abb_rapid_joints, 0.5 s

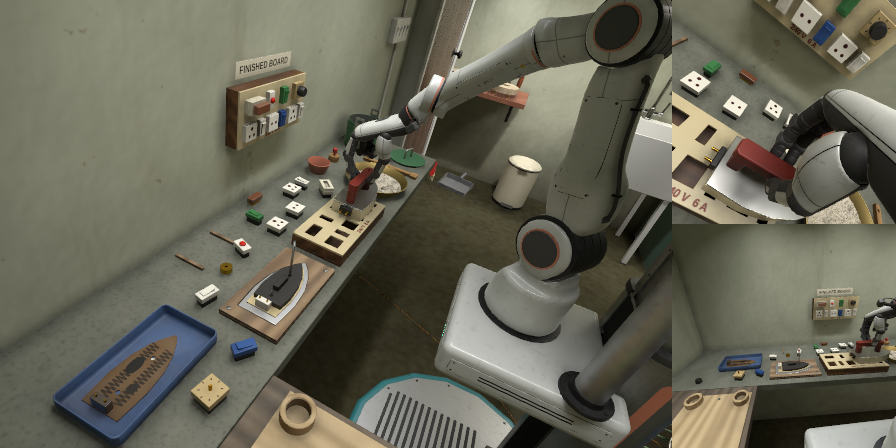R joints 38 5 123 38 33 -80, 526 -239 143, 0 0 -100, 100 -4 0, 27, tips 21 42 177, 34 90 179, 9 91 179, -14 57 94, -30 56 85. Torso joints 487. Camera 256 733 642, 26 -79 -56, -89 -41 17
MoveAbsJ [37.6,5.1,122.8,37.8,33.3,-80.3], vmax, fine, tool0;
g_MoveTo 26.6;
Set_thumb [21.3,42.4,176.8];
Set_index [34.1,90.1,178.6];
Set_middle [8.8,90.5,178.6];
Set_ring [-13.9,57.2,94.0];
Set_little [-30.3,55.5,84.9];
Set_torso [486.8];

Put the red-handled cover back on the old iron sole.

MoveAbsJ [37.6,5.5,123.1,39.1,32.6,-81.4], vmax, fine, tool0;
g_MoveTo 7.2;
Set_thumb [24.2,74.5,165.2];
Set_index [31.2,72.8,172.6];
Set_middle [7.9,74.4,171.4];
Set_ring [-13.9,57.2,90.0];
Set_little [-29.3,55.5,80.9];
